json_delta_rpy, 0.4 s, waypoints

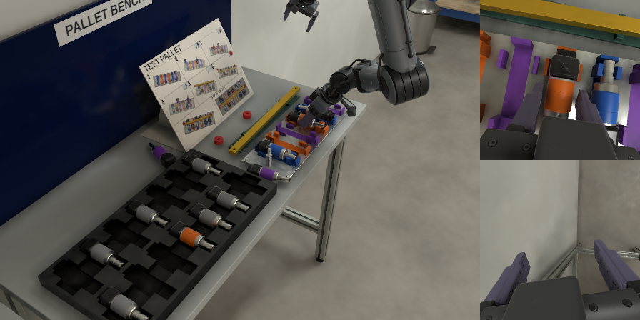R 229 -515 149, 25 -35 -90, -93 19 -33, 94. L 133 12 40, 47 -19 -86, -37 -93 0, 49. Base. Camera 87 1380 948, 15 -77 -63, -98 -20 0

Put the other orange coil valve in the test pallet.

{"right": {"position": {"x": 0.0, "y": 0.0, "z": 0.1}}, "left": {"position": {"x": -11.7, "y": 13.3, "z": 33.5}, "rotation": {"roll": 0.2, "pitch": 0.3, "yaw": 0.0}}, "base": {"forward": 0.0, "left": -0.1, "turn_left": 0.0}}
